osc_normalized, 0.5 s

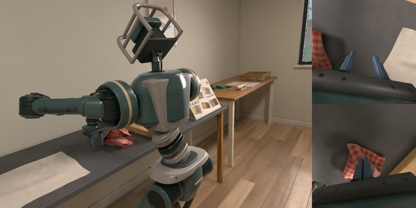R 517 -29 910, 0 1 -100, 68 -73 0, 2. L 377 142 877, 0 0 -100, 0 100 0, 46. Base. Camera -569 630 1336, 68 -69 -25, -73 -68 -8

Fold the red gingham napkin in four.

[0.210, -0.132, 0.070, 0.013, -0.056, -0.515, 0.90, -0.018, -0.323, -0.040, 0.000, 0.000, 0.000, 0.16, 0.000, 0.000, 0.000]
